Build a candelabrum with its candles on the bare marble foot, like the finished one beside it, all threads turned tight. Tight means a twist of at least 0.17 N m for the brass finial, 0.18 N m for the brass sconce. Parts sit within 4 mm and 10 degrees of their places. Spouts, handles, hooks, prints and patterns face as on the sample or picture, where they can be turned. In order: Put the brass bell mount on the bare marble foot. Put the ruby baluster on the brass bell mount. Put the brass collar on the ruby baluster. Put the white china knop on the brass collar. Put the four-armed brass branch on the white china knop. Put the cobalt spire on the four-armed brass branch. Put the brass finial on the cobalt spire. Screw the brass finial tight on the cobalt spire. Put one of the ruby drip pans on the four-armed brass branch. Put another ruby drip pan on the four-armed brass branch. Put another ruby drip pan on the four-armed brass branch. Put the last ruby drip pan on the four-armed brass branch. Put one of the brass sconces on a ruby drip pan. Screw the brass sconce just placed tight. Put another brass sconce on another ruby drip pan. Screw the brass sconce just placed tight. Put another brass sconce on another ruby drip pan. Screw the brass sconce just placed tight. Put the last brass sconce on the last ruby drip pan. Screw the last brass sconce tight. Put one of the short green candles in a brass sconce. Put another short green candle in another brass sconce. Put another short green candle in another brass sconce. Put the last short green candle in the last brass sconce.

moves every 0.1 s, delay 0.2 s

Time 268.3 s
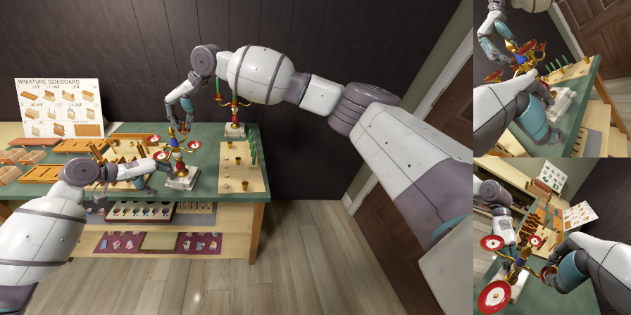C539 R450584401500600500403500525012t522543653i534575655m508576654e578548352 L429629367526593526431536437061t522483653i530401655m506401654e383623233 E476540

R499502502500515500500
R499502502500515500500t502531487
R499502502500516500500
R499502503500516499500t503526490i497488496m499487495e501492500
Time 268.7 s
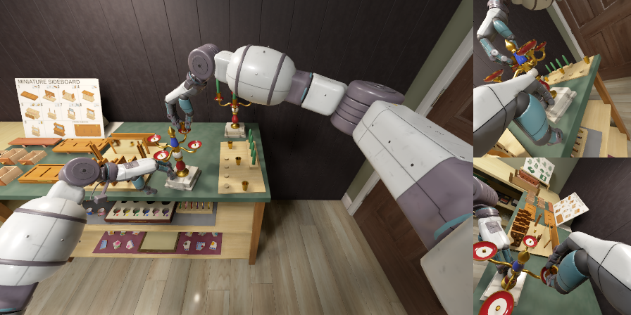C539 R450584401500600500409500542012t520543652i535574654m509576654e579547352 L429629367526593526431536437061t522483653i530401655m506401654e383623234 E476540

R499502503500516500500t505525491i497489496
R499502503500516500500t506526490
R500502504500516500500t508529489i497488495m500485493
R500502504500516499500t509528489
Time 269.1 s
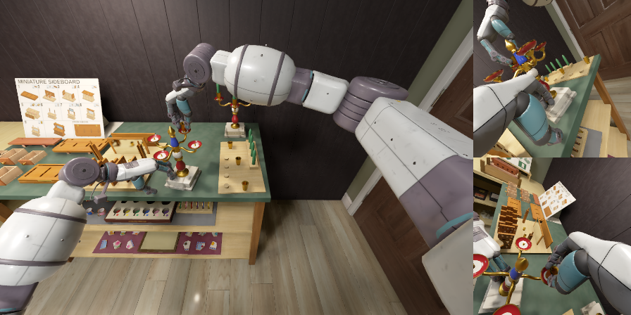C539 R450584400500600500420500561011t516543652i534573654m508577654e580545352 L429629367526593526431536437061t522483653i530401655m506401654e383623234 E476540

R500502504500515499500i497489496
R499502504500512499500
R499501504500509500500t511529489e496494501
R499501504499507500500t513529489m498484493 Lm501510501
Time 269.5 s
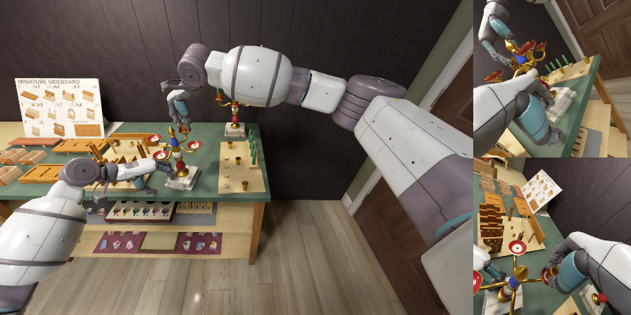C539 R450584400500600500435500576011t514543652i534572653m509578654e578544353 L429629367526593526431536437061t522483653i530401655m506401654e383623234 E476540

R500502504499506499500
R500502504500505499500t514529489
R500502504500505499500
R500501505500504500500
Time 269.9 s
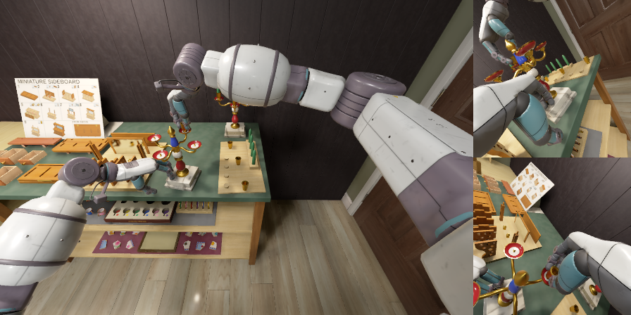C539 R450584400500600499443500582011t513543652i534571653m508578654e577542353 L429629367526593526431536437061t522483653i530401655m506401655e383623234 E476540

hold
Rt515529489
hold
Lm500511500
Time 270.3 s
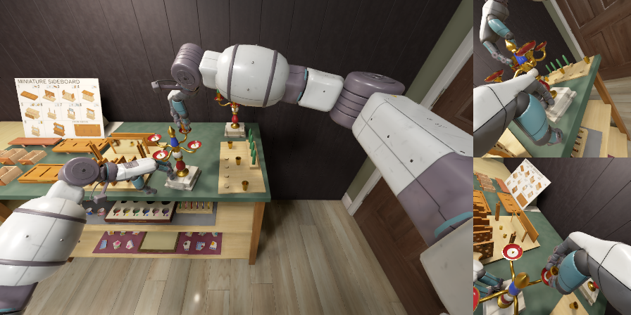C539 R450584400500600500446500584011t513543652i534571653m508577654e577542353 L429629367526593526431536437061t522483653i530401655m506401655e383623234 E476540

Rt508515496i499495498m500492497
R500502506t499500500i500499500m500499500
Ri500501500m500501500
Rt500500499
Ri499501500m500502500
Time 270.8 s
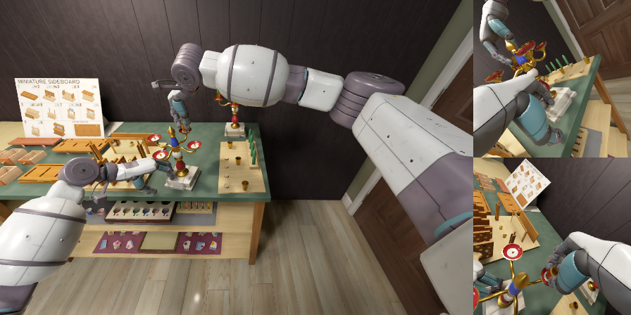C539 R450584400500600500446500584012t513542652i534571653m508578654e577542353 L429629367526593526431536437061t522483653i530401655m506401655e383623234 E476540

Rt501501500i500501500m500502500
R500498503t501497500i500505500m500505500 Lm500511500
R499491503t505492500i500510500m500507500
R499489503t507491500i499511500m500505500
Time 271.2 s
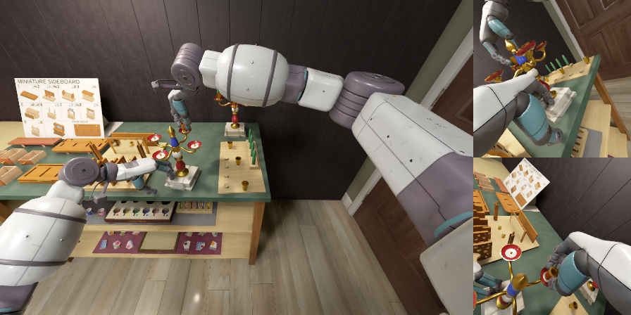C539 R450584401500600500447500585017t513539652i534574654m508579654e576542353 L429629367526593526431536437061t522483653i530401655m506401655e383623233 E476540

R499494502t506495501i499506501m501501500 Lm501510500
Rt503499501i500501501
hold
Rt501501500m500499500
